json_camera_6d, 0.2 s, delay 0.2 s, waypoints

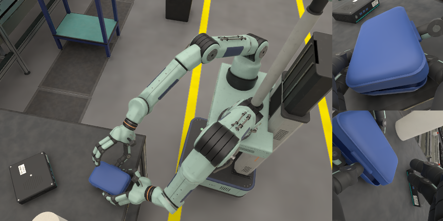R -250 221 1014, -52 85 8, -65 -33 -68, 84, tips 0 -56 176, 15 50 178, -15 50 178. L -217 318 1034, -84 -5 54, 44 -64 63, 96, tips 0 61 176, 15 -61 178, -15 -54 178. Camera 1074, 5 -55 -83
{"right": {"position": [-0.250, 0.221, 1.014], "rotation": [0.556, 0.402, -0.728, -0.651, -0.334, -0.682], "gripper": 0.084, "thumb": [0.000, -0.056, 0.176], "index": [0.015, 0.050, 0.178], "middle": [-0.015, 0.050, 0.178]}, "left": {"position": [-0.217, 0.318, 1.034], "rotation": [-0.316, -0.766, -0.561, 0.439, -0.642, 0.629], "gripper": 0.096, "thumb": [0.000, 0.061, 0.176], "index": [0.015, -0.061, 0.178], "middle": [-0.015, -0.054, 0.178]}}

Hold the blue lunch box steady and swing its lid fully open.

{"right": {"position": [-0.249, 0.219, 1.008], "rotation": [0.542, 0.398, -0.740, -0.662, -0.339, -0.668], "gripper": 0.072, "thumb": [0.000, -0.044, 0.175], "index": [0.015, 0.050, 0.178], "middle": [-0.015, 0.050, 0.178]}, "left": {"position": [-0.217, 0.326, 1.044], "rotation": [-0.312, -0.798, -0.515, 0.437, -0.602, 0.669], "gripper": 0.081, "thumb": [0.000, 0.029, 0.173], "index": [0.015, -0.032, 0.176], "middle": [-0.015, -0.029, 0.175]}}
